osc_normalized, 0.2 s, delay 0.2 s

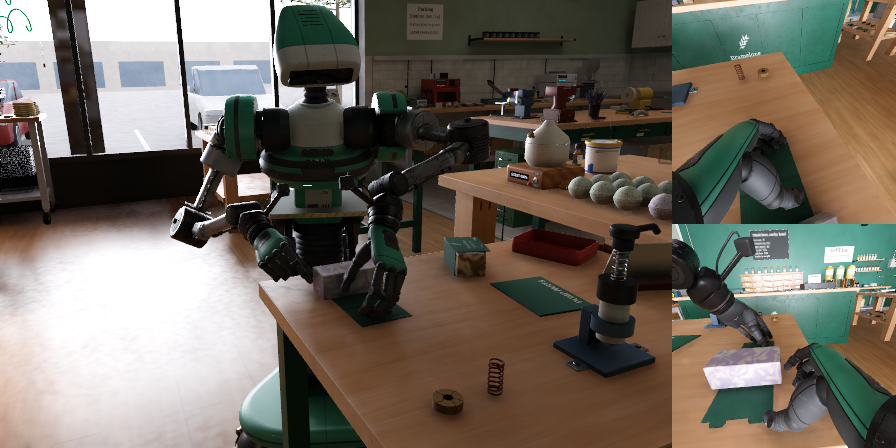R 531 -33 874, 21 68 -70, 96 -4 26, 46, tips 17 5 124, 15 89 125, 6 44 74, -10 40 66, -22 39 60. L 666 53 881, 6 -51 -86, -92 -36 15, 71, tips 15 -4 124, 21 -90 125, 4 -90 126, -11 -88 121, -27 -91 109. Base. Camera 1552 -25 1269, -96 5 -27, 5 100 -2

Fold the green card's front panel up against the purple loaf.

[0.042, 0.018, 0.003, 0.000, 0.000, 0.000, 0.01, -0.009, 0.000, -0.006, 0.000, 0.000, 0.000, 0.000, 0.000, 0.000, 0.000, 0.000, 0.000, 0.000, 0.000, 0.000, 0.004, -0.004, -0.006, 0.000, 0.000, 0.000, -0.47, 0.000, 0.000, 0.000, 0.000, 0.000, 0.000, 0.000, 0.000, 0.000, 0.000, 0.000, 0.000, 0.000, 0.000, 0.000, 0.000, 0.000, 0.000]
